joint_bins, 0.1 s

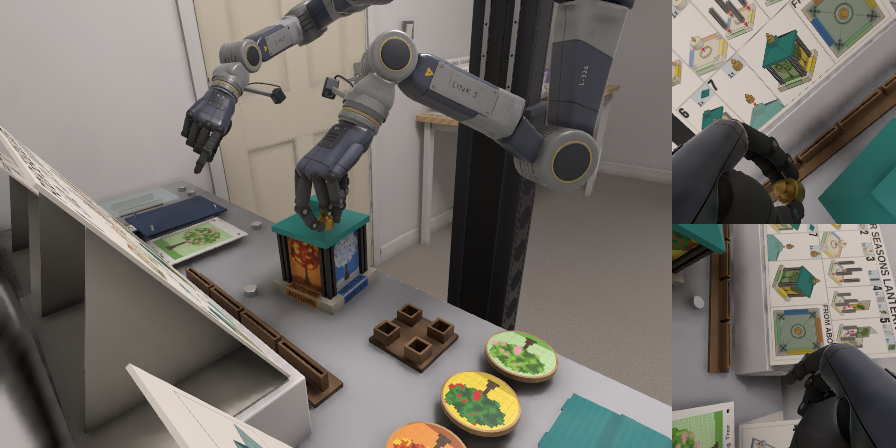R joints 101 75 -111 111 -109 29 137, 432 -365 987, 38 -28 -88, 68 73 5, 54, tips 15 0 125, 15 94 126, 7 43 74, -10 40 66, -22 39 60. L joints -19 15 -22 103 -14 -86 30, 438 -14 958, 0 0 -100, -99 15 0, 17, tips 15 -31 124, 24 -62 126, 7 -63 125, -10 -41 57, -21 -40 52. Torso joints 684. Base. Camera 814 391 1204, -63 -65 -42, -69 72 -6

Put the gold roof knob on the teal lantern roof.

128 128 128 128 128 128 128 143 128 128 128 128 128 128 128 128 128 128 128 128 128 128 128 115 134 123 126 121 115 148 5 128 128 128 128 128 128 128 128 128 128 128 128 128 128 128 128 128 128 128
